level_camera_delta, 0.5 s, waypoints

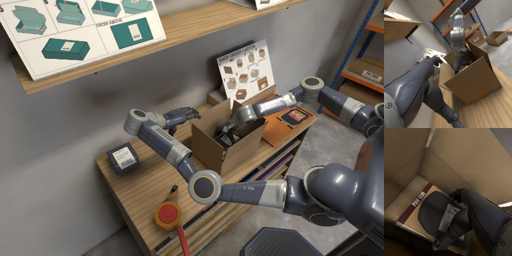R 167 841 759, 10 99 -12, -63 16 76, 96, tips 16 -21 119, 21 111 121, 3 111 123, -13 109 120, -28 104 102. L -29 650 636, 29 93 23, -72 37 -58, 96, tips 15 36 106, 21 -129 107, 4 -130 108, -12 -131 104, -31 -125 83. Base. Camera 932, 0 70 71, 100 0 0

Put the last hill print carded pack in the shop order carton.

R500498500500500500500t500496496i500505496m500505497r500505498l500504497 L500500500500500500500t500500500m500500500r499499500l500500500 B500500500
